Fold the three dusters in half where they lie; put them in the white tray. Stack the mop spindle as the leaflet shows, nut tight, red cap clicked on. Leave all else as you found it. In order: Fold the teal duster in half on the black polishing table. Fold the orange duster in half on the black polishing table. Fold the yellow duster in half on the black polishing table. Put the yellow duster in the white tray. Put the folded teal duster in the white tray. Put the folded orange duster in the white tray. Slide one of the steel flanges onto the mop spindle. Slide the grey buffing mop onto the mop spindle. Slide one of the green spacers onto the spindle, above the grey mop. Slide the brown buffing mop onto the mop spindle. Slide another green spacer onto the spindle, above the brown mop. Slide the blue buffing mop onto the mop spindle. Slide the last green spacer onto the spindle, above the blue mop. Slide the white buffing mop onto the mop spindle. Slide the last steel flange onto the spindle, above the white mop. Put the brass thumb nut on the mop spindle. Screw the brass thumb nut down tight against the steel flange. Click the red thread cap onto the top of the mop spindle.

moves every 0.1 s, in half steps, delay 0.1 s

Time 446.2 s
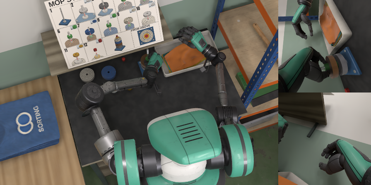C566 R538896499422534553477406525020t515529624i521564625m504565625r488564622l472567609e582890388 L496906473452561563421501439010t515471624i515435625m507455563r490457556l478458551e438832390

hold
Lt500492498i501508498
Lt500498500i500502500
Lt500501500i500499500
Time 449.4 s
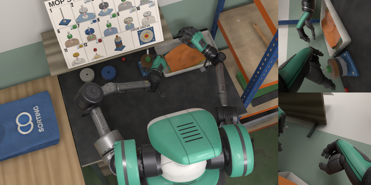C566 R538896499422534553477406525020t515529624i521564625m504565625r488564622l472567609e582890388 L500903465451561562422501438068t515510624i515397624m506457574r490460566l478461559e437830389

L510488463500494500500
L503492472498492499500
L492498477498492499500
L478498482500494500500
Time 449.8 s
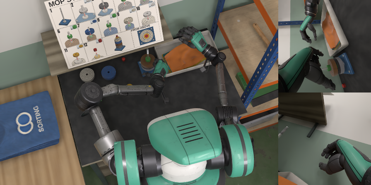C566 R538896499422534553477406525020t515529624i521564625m504565625r488564622l472567609e582889389 L501901458449562560425501434068t515510624i515397624m506457574r490460566l478461559e437828389

L460498479500494500500
L448498476498492499500e466494479
L443500474498492499500e460488473
L442500476500492500500
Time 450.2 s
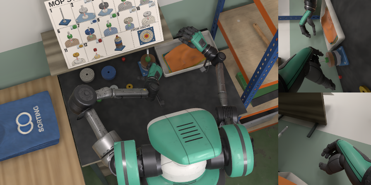C566 R538896499422534553476406525020t515529624i521564625m504565625r488564622l472567609e582890388 L491901453446562557428501430068t515510624i515397624m506457574r490460566l478461559e430827384

L445500481499492502500
L450504487498490501500
L452504493498490499500e467514475
L451508497500490500500e469524475
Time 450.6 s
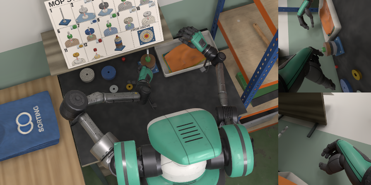C566 R538896499422534553477406525020t515529624i521564625m504565625r488564622l472567609e582890388 L479901450442563552433500426068t515510624i515397624m506457574r490460566l478461559e422828378

L450512501500490500500
L453510506500490500500
L454514509498490499500
L456514509498490499500
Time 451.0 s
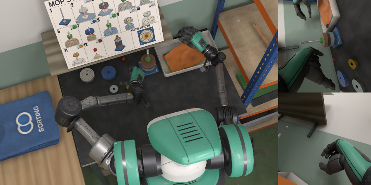C566 R538896499422534553476406525020t515529624i521564625m504565625r488564622l472567609e582890388 L469904451439563548438500421068t515510624i515397624m506457574r490460566l478461559e417832374

L458514512500490500500e485518486
L457514513500492500500e484524483
L461516514500494500500
L465516515500494500500
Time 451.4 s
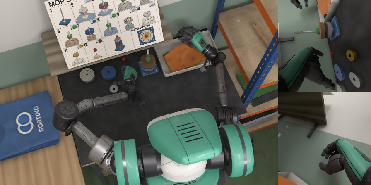C566 R538896499422534553476406525020t515529624i521564625m504565625r488564622l472567609e582890388 L460908453436564544443500418068t515510624i515397624m506457574r490460566l478461559e414835371

L468516518
L470518521501496498500
L470518519
L472518519500496500500
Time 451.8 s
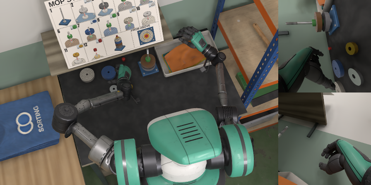C566 R538896499422534553477406525020t515529624i521564625m504565625r488564622l472567609e582890388 L453912457436564542446500416068t515510624i515397624m506457574r490460566l478461559e414837370

L476516521
L483514516
L490506508
hold
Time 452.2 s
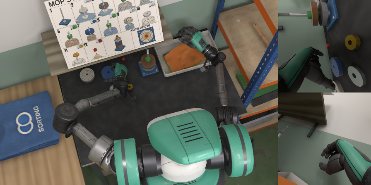C566 R538896499422534553476406525020t515529624i521564625m504565625r488564622l472567609e582890388 L449915461435564541447500415068t515510624i515397624m506457574r490460566l478461559e414839371

L500498500
hold
L499502502
L494506507
L486512513
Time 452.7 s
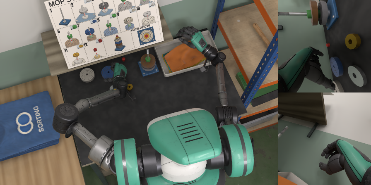C566 R538896499422534553477406525020t515529624i521564625m504565625r488564622l472567609e582890388 L449915461435564541447500415068t515510624i515397624m506457574r490460566l478461559e414839371

L481518516
L483522516499500498500
L486526513
L489526510e508508508
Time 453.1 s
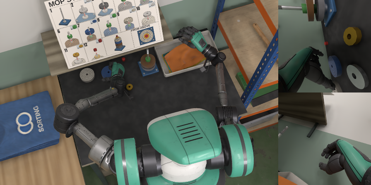C566 R538896499422534553476406525020t515529624i521564625m504565625r488564622l472567609e582890388 L445919465435565540447500415068t515510624i515397624m506457574r490460566l478461559e415841372

L490526506
L493520502
L498512499
L500502500
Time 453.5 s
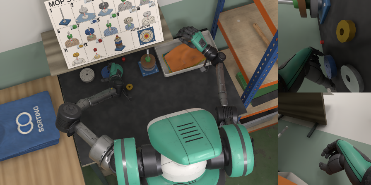C566 R538896499422534553477406525020t515529624i521564625m504565625r488564622l472567609e582889389 L443924466435565540447500415068t515510624i515397624m506457574r490460566l478461559e416843373

hold
hold
L500500500
L500504500
L500506500
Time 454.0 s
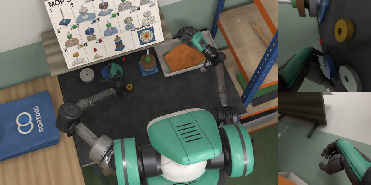C566 R538896499422534553477406525020t515529624i521564625m504565625r488564622l472567609e582889389 L443925466435565541447500415068t515510624i515397624m506457574r490460566l478461559e416843373

L500506500
L500506500
L500504500502500501500
hold
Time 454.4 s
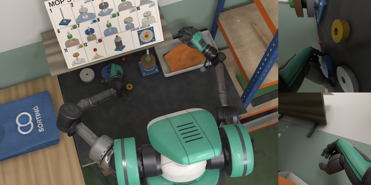C566 R538896499422534553477406525020t515529624i521564625m504565625r488564622l472567609e582889389 L443926466435564541447500415068t515510624i515397624m506457574r490460566l478461559e416844373

hold
Lt500495501i500506501
Lt500489501i500512501
Lt500488500i500514500
Lt500490500i500505500
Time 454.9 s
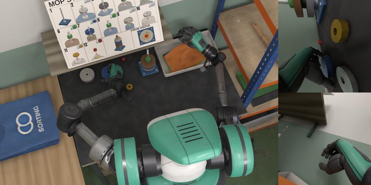C566 R538896499422534553477406525020t515529624i521564625m504565625r488564622l472567609e582889389 L443926466435564541447501415055t515501625i515407626m506457574r490460566l478461559e416844373

Lt500498500i500504500
Lt500498500i500506500
Lt500492500i501514500m500500497r500500497l501500498
Lt500483500i501518500
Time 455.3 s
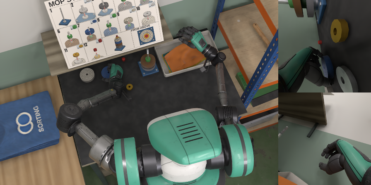C566 R538896499422534553477406525020t515529624i521564625m504565625r488564622l472567609e582889389 L443926466435564541447500415049t515498625i515412625m506457574r490460566l478461559e416844373

Lt500482500i501516500m500500497r500500497l501500497
Lt501480500i501518499m500500497r500500497
Lm500500497r500500497l500500498
Lm500500497r500500497l500500498
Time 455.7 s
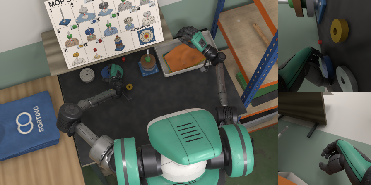C566 R538896499422534553477406525020t515529624i521564625m504565625r488564622l472567609e582889389 L443926466435564541447501415046t515497625i515413626m506456569r490460562l479461556e416844373

hold
Lm500500497r500499497l500499498
hold
Lm500500497r500499498l500499498
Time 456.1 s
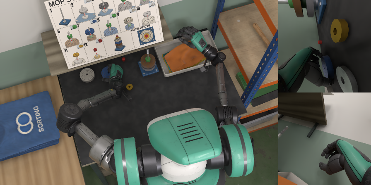C566 R538896499422534553477406525020t515529624i521564625m504565625r488564622l472567609e582889389 L443926466435564541447500415046t515497625i515414626m506456566r490459558l479460553e416844373

hold
Lm500499498r499499498
Ll500499499
L501492498
L501476498
L501462498
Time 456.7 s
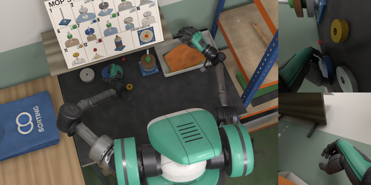C566 R538896499422534553477406525020t515529624i521564625m504565625r488564622l472567609e582889389 L443925466435564541447500415047t515497625i515414626m506455563r490458556l478458551e416843373

L501456496
L503456495e493472494
L510458492499502502500
L516460488499504502500
